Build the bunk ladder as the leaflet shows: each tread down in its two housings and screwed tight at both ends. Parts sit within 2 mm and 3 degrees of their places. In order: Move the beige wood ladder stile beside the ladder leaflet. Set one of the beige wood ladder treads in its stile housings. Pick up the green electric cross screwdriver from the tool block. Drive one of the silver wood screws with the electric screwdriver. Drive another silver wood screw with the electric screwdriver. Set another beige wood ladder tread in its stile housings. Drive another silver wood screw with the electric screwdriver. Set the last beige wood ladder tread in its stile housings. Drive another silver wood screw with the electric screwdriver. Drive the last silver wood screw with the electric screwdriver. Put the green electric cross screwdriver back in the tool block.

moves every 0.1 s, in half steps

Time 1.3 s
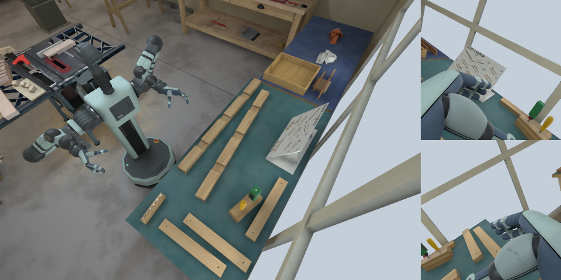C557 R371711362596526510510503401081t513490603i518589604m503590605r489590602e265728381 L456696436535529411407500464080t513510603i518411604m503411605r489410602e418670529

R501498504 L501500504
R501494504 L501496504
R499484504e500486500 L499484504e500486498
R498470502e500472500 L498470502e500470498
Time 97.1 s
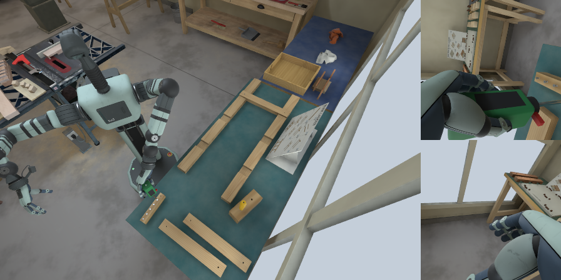C557 R312724316546589503508499400080t513493604i518586605m503586605r489586602e248700389 L422740337529588463572506569036t511479606i522432606m504430607r489408602e452657422

L485524508499500496500
L491520509499500496500
hold
hold
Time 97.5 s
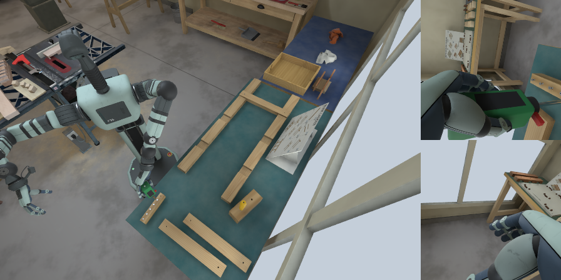C557 R311724316546589503508500400080t513493604i518586605m503586605r489586602e248700389 L420744337531588463572504569036t511479606i522432606m504430607r489408602e451658420

hold
L499496504
hold
L501498504
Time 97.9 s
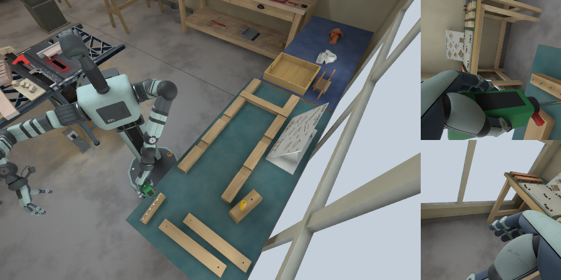C557 R312724316546589503508499400080t513493604i518586605m503586605r489586602e248700389 L419744337531588463572504570036t511479606i522432606m504430607r489408602e451658419

L503502506
L503508506
L503510506
L503506504498502500500
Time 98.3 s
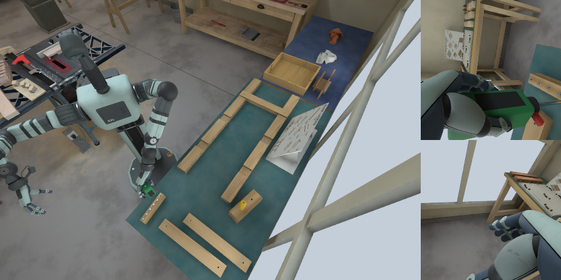C557 R312724316546589503508500400080t513493604i518586605m503586605r489586602e248700389 L420746338531588463572504570036t511479606i522432606m504430607r489408602e451659419

hold
hold
hold
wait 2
L501496506
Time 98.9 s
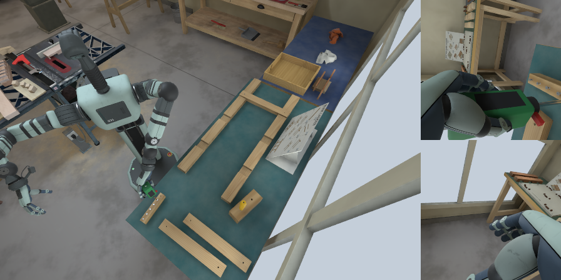C557 R312724316546589503508500400080t513493604i518586605m503586605r489586602e248700389 L420746338530587462572505569036t511479606i522432606m504430607r489408602e452659419

hold
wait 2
L500498502
L500500502
L500508502
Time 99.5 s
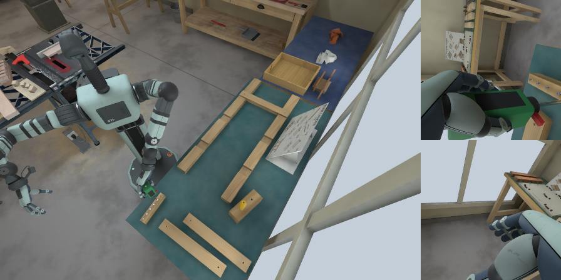C557 R312724316546589503508500400080t513493604i518586605m503586605r489586602e248700389 L420746338530587462572505569036t511479606i522432606m504430607r489408602e452659419

L501512504
L501510504
L503510506t506465486r501503500
R502498502 L503510504r502505500
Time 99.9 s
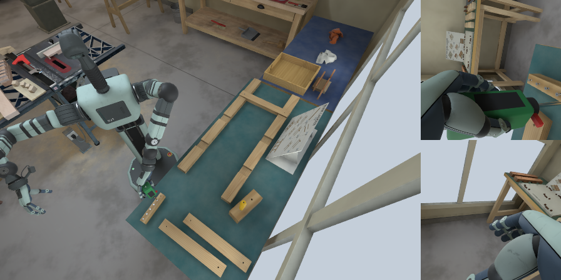C557 R311724316546589503508499400080t513493604i518586605m503586605r489586602e248700389 L420748338530587461572505569036t510479606i522432606m504430607r489408602e452660418

L502506502r502506500
L502502502r502505500
L502500502r501503501
L503498504t505464486r500499501
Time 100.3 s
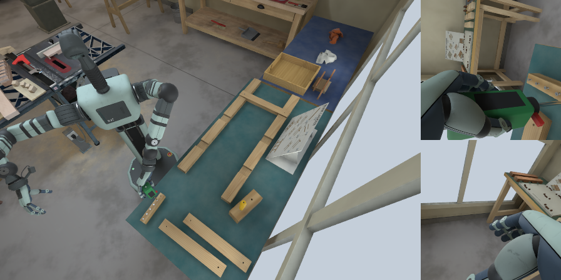C557 R312724316546589503508500400080t513493604i518586605m503586605r489586602e248700388 L420747337530587462572505569036t511479606i522432606m504430607r491414602e452660418

L503498506
L503498506
L501498506
L499496504
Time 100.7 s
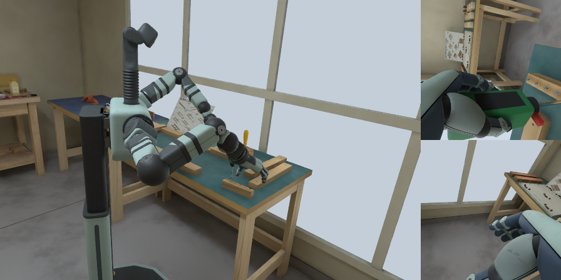C519 R543613492503589546600500494080t513493604i518586605m503586605r489586602e462589439 L537637603542587525442505581036t511479606i522432606m504430607r491412602e461549646

hold
L498494499
L498492501
L498484501
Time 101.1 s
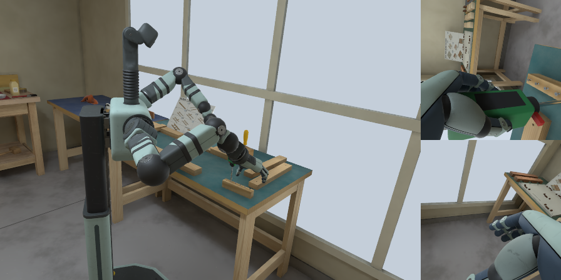C519 R543614492503589546600500494080t513493604i518586605m503586605r489586602e462589439 L537636602542587525442505581036t512479606i522432606m504430607r491412602e461549645

L496474501
L496464501
L496454501
L496434501
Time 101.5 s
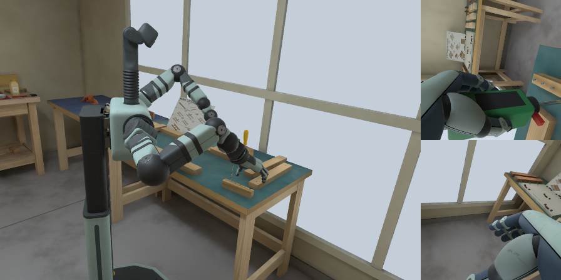C519 R543613492503589546600500494080t513493604i518586605m503586605r489586602e462589439 L537630602542587525442505581036t512479606i522432606m504430607r491412603e458545645

L496422501
L496442501t505464486r499498499
Lt504464486r498496499
Lr497495499
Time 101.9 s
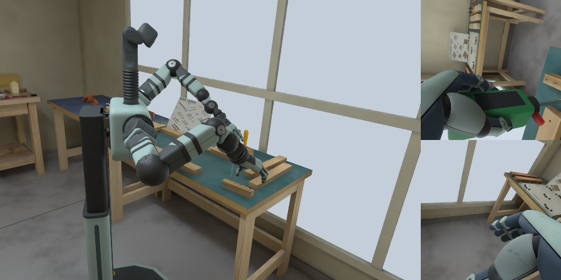C519 R542613492503589546600499494080t513493604i518586605m503586605r489586602e462589439 L536619602542587524442505581036t512479606i522432606m504430607r490411602e454540644

Lt503464486r497496499
Lt502464485r499499500
Lr501502501
B501502501
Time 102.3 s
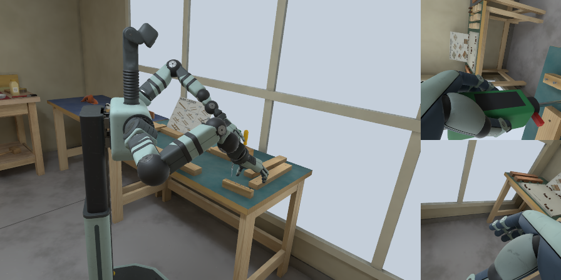C519 R543614492503589546600500494080t513493604i518586605m503586605r489586602e462589439 L537620602542587525442505581036t511479606i522432606m504430607r488407601e454540644

B504507506
B509515512
Lt505465485r502504500 B513524518
Lr503505500 B517532524
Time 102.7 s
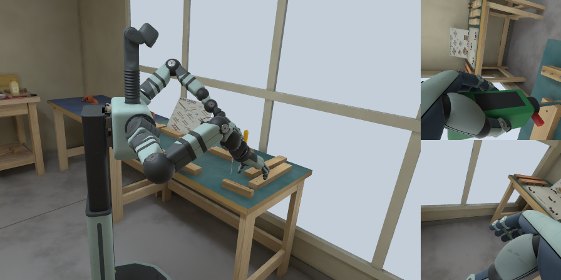C519 R545614499503589546600499496080t513493604i518586605m503586605r489586602e467589448 L536619609542587526440505580036t511479606i522432606m504430607r488408602e452540653

Lr503506500 B521539530
Lt503464485 B525545535
Lr500500501 B528552539
Lr499497501 B529556542
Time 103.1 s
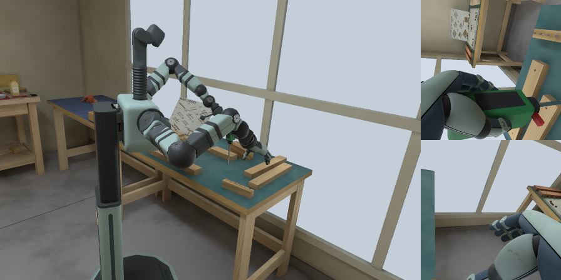C519 R555614537497589546600500507080t513493604i518586605m503586605r489586602e482589475 L534620646538587530432505573036t511479606i522432606m504430607r491414602e447540678

B530558544
B532561547
B533564548
B534565549
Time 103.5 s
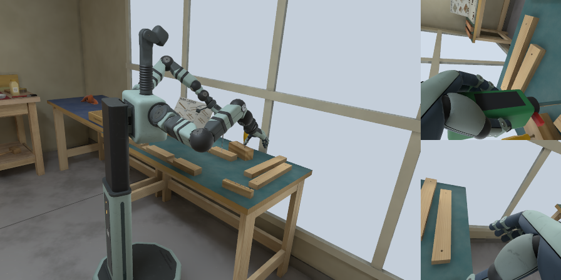C519 R561614586491589545598500520080t513493604i518586605m503586605r489586602e497589514 L526620691534587535423505563036t511479606i522432606m504430607r490410602e435540710

B533563548
B532560546
B529556543
B528553540
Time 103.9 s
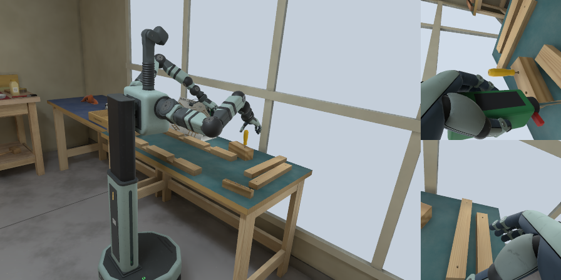C519 R560614636485589543594500533080t513493604i518586605m503586605r489586602e506589555 L512620735529587539415505552036t511479606i522432606m504430607r490410603e419540741

B525547536
B522541531
B518534526
B515527521
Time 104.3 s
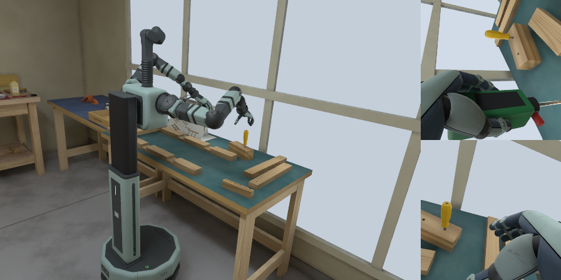C519 R555613670481589541591500542080t513493604i518586605m503586605r489586602e510589584 L498620764525587541410505544036t511479606i522432606m504430607r490410603e405540761

B511519515
B506511508
hold
hold
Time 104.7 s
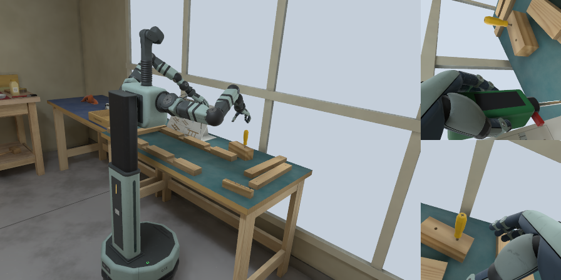C519 R553613681480589541590500544080t513493604i518586605m503586605r489586602e510589594 L493620773524587542409505541036t511479606i522432606m504430607r490410603e400540767

hold
hold
hold
hold
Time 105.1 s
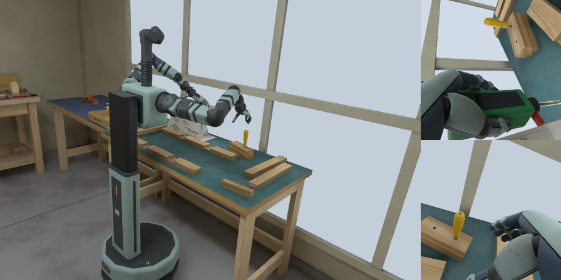C519 R554614679480589541590499544080t513493604i518586605m503586605r489586602e510589593 L493619771524587542409505542036t511479606i522432606m504430607r490410603e400540767

hold
hold
hold
hold
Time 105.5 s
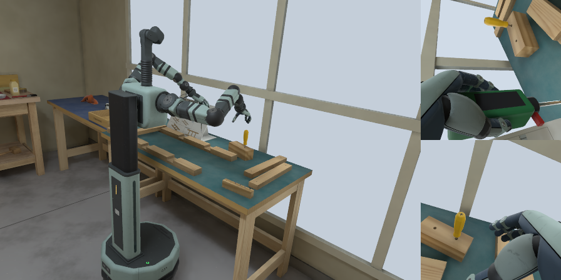C519 R554613679480589541590500544080t513493604i518586605m503586605r489586602e510589593 L493620772524587542409505541036t511479606i522432606m504430607r490410603e400540767

L462498526500490500500
L427498555500478500500
L406496569499474498500
L407496565499474498500
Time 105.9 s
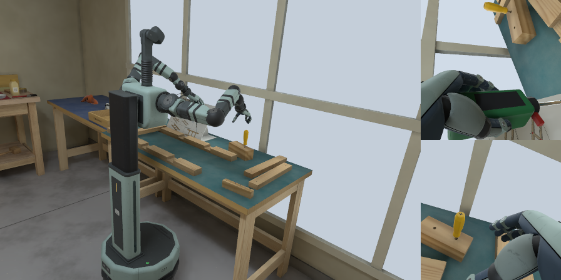C519 R554614680480589541590500544080t513493604i518586605m503586605r489586602e510589593 L482620781519587545405505530036t511479606i522432606m504430607r490410603e390539769

L410496564500474500500
L412496563501474502500e431506512
L414498563500474500500e428510511
L410498564500474500500e429512506
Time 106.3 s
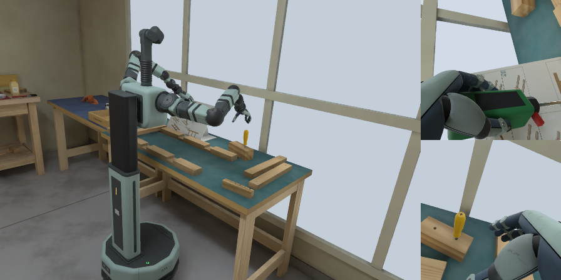C519 R554613679480589541590499544080t513493604i518586605m503586605r489586602e510589593 L463620794510588547401505512036t511479606i522432606m504430607r490410603e375539772

L409498566500474500500
L410496564500474500500
L410496564500474500500
L410496564500474500500
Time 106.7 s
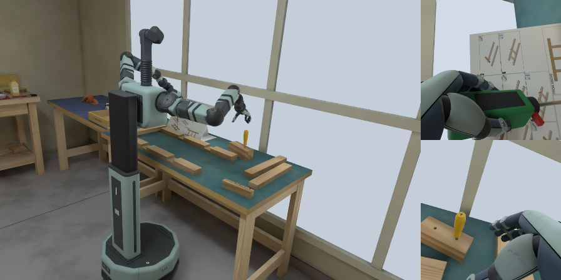C519 R553613680480589541590499544080t513493604i518586605m503586605r489586602e510589593 L444620808502588548400506493036t511479606i522432606m504430607r490410603e360542771

L411498566501474502500
L413498565501474502500e448524494
L414496563500474500500
L412498563500474500500
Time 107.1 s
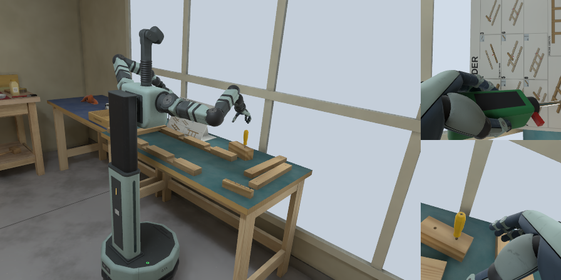C519 R554614680480589541590500544080t513493604i518586605m503586605r489586602e510589593 L426620822492588546403505475036t511479606i522432606m504430607r490410603e347548770

L419508557500476500500
L433518547500480500500e496494493
L460512528500488500500e514478492
L486500508
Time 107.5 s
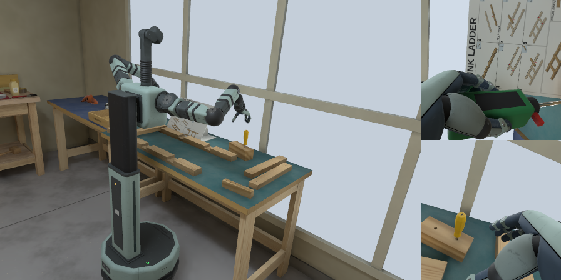C519 R553613680480589541590499544080t513493604i518586605m503586605r489586602e510589593 L412624832486589544408505461036t511479606i522432606m504430607r490410603e344548768

hold
L499496496502500501500
hold
hold
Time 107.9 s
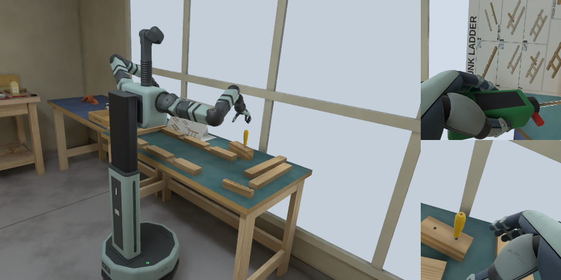C519 R553613680480589541590500544080t513493604i518586605m503586605r489586602e510589593 L412623832485588545408505461036t511479606i522432606m504430607r490410603e345547768

hold
hold
L501496496
hold
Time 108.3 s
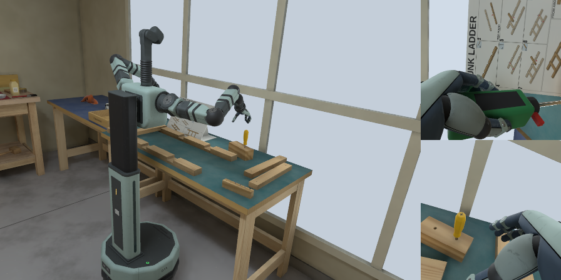C519 R553613680480589541590499544080t513493604i518586605m503586605r489586602e510589593 L412623832485588545408504461036t511479606i522432606m504430607r490410603e345547768

hold
hold
L498500494501500498500e508492498
L497502490503500497500e511484495
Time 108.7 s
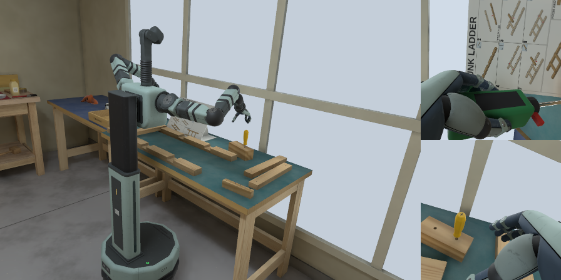C519 R553613680480589541590499544080t513493604i518586605m503586605r489586602e510589593 L412624832486588546408505461036t511479606i522432606m504430607r490410603e345546768

L499500488e513482494
L499502488504500499500e513484494
L498504492e510492499
L498506494e505502503
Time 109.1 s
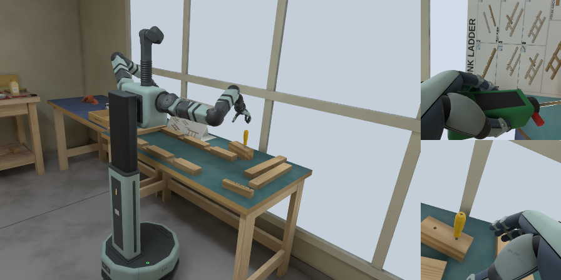C519 R553613680480589541590499544080t513493604i518586605m503586605r489586602e510589593 L412625830486587547408507461036t511479606i522432606m504430607r490410603e347543766

Le503504503
L498500499
hold
hold
L498498499
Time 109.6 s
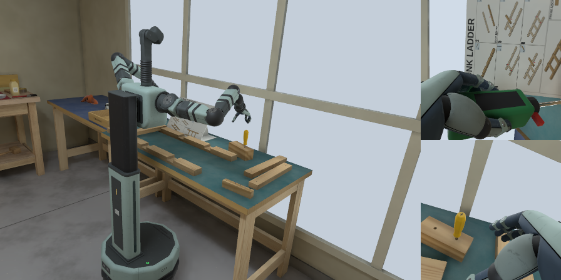C519 R553613680480589541590499544080t513493604i518586605m503586605r489586602e510589594 L412626830486587547408507461036t511479606i522432606m504430607r490410603e347544767

L498500501
L498506501
L499510498
L499508496
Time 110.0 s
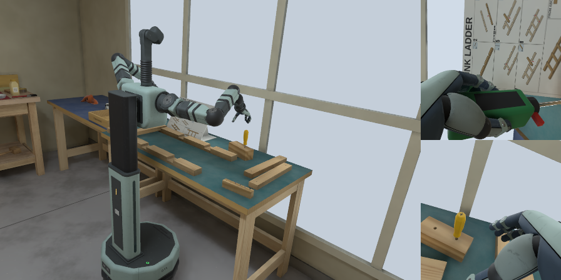C519 R553613680480589541590499544080t513493604i518586605m503586605r489586602e510589594 L412628831486587547408507461036t511479606i522432606m504430607r490410603e348545768

hold
hold
hold
L498508499
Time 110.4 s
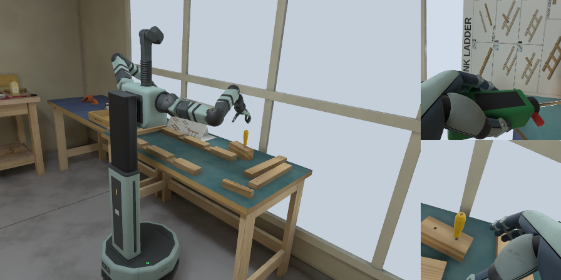C519 R553613680480589541590499544080t513493604i518586605m503586605r489586602e510589593 L412628831486587547408507461036t511479606i522432606m504430607r490410603e348545768

L498520499502502499500
L498524499
L498522499
L499516496
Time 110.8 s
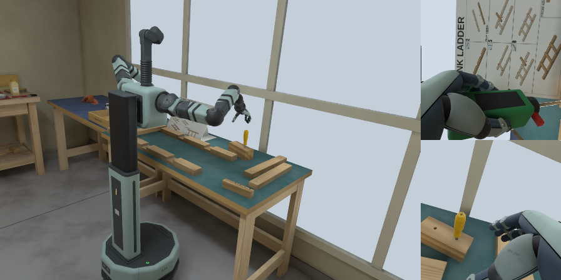C519 R553613680480589541590499544080t513493604i518586605m503586605r489586602e510589593 L412633831487587548408507462036t511479606i522432606m504430607r490410603e348548770

L499510496
L499506498
L500506500498500501500t505464485r499500499
L499506504r498500499
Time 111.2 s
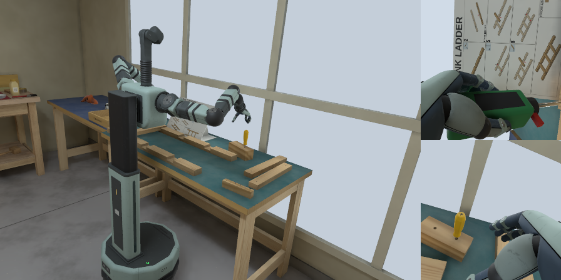C519 R553613679480589541590499544080t513493604i518586605m503586605r489586602e510589593 L413634831487587548408507462036t511479606i522432606m504430607r490410602e348549771

L498506507496500501500
L498506507494500502500
L497504505r500501501
L497504503r501501502
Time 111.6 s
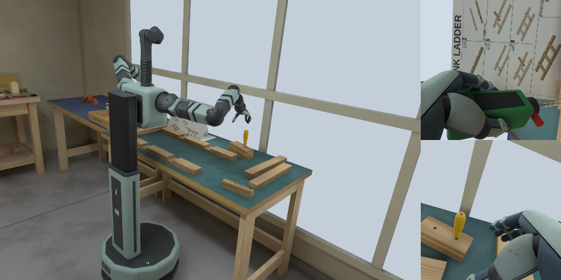C519 R554613680480589541590500544080t513493604i518586605m503586605r489586602e510589594 L413635832486588546408505462036t511479606i522432606m504430607r488409602e350549772

hold
hold
Lt506464485r501501499
Lt505464485
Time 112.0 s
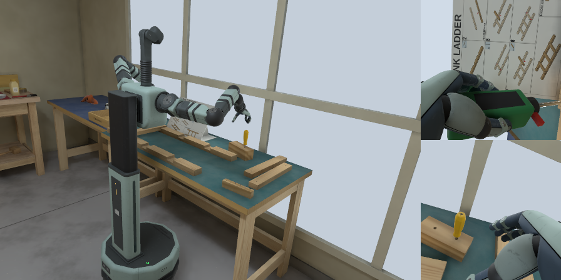C519 R553613679480589541590499544080t513493604i518586605m503586605r489586602e510589594 L413635832486588546408505462036t512479606i522432606m504430607r489410602e350549772

Lt504464485r502500498
Lr502501499
L496506499t503464485
L496508499r500502502
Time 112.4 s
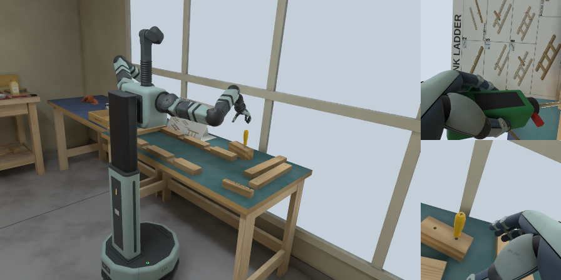C519 R554613679480589541590499544080t513493604i518586605m503586605r489586602e510589594 L413635832486588546408506462036t511479606i522432606m504430607r491410601e350549772

L496510499
L496514499
L496516499t506464485r498500501
L496518499
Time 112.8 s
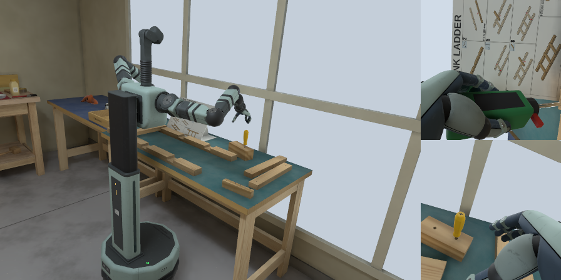C519 R553613679480589541590499544080t513493604i518586605m503586605r489586602e510589594 L413635832486588546408506462036t510480606i522432606m504430607r489409602e350549772

L494520500r498501501
Lt507464485r499503501
L492520500r501505501
Lr503507501
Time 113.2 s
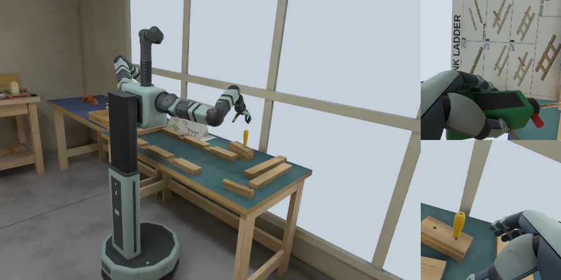C519 R554613679480589541590499544080t513493604i518586605m503586605r489586602e510589594 L414635832486587547408506462036t511480606i522432606m504431607r488410602e351549773

hold
hold
hold
hold
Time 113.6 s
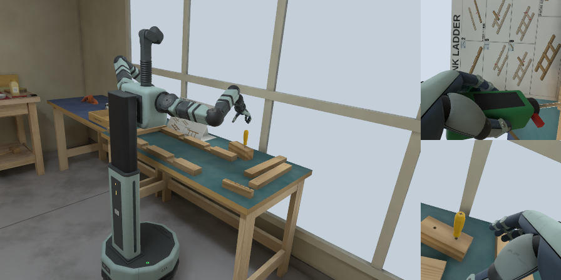C519 R554613679480589541590499544080t513493604i518586605m503586605r489586602e510589594 L413635832486587546408506462036t511480606i522432606m504431607r490413602e351549773

L494518500
hold
L494518500
hold
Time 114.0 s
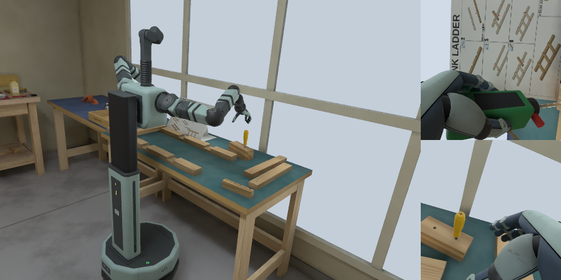C519 R554613679480589541590499544080t513493604i518586605m503586605r489586602e510589594 L414636832486587546408506461036t511480606i522432606m504431607r490413602e351549773

hold
hold
hold
hold
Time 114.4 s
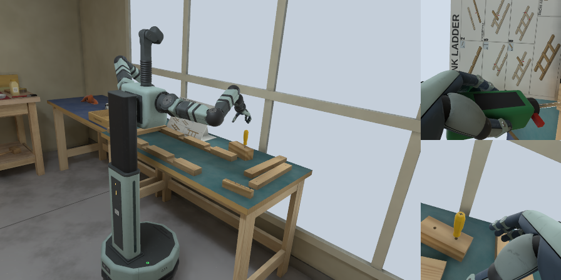C519 R554613679480589541590499544080t513493604i518586605m503586605r489586602e510589594 L413636832486588546408505461036t512480606i522432606m504431607r490413602e351549773

L492518500
L494518500498502499500
hold
hold
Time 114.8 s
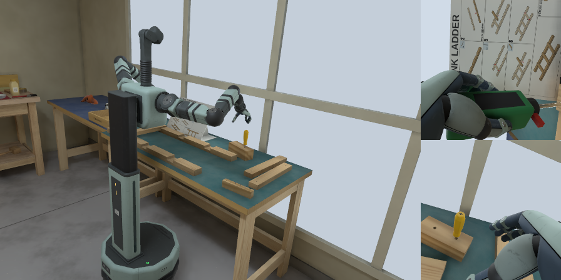C519 R554613679480589541590499544080t513493604i518586605m503586605r489586602e510589594 L413636832486588546408506462036t512480606i522432606m504431607r490413602e351550773

hold
hold
hold
hold
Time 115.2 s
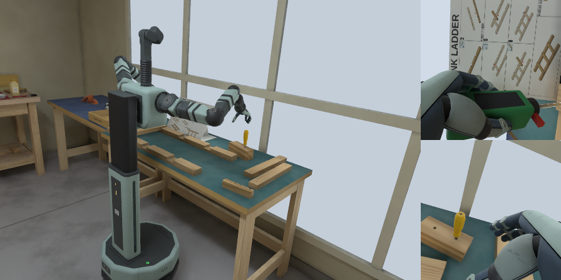C519 R554613679480589541590499544080t513493604i518586605m503586605r489586602e510589594 L413636832486588546408506462036t512480606i522432606m504431607r490413602e351550773

hold
L494516502
hold
L494516500
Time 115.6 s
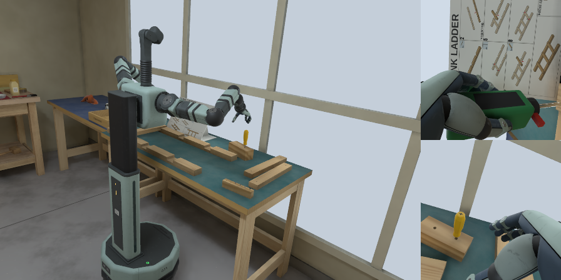C519 R554613679480589541590499544080t513493604i518586605m503586605r489586602e510589594 L413636832486588546408506462036t512480606i522432606m504431607r490413603e351550773

hold
hold
hold
L494516500
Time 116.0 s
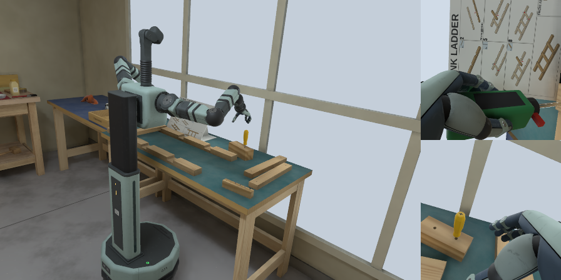C519 R554613679480589541590499544080t513493604i518586605m503586605r489586602e510589594 L413637832486588546408506462036t512480606i522432606m504431607r490414603e351550773

hold
hold
L496516499
hold
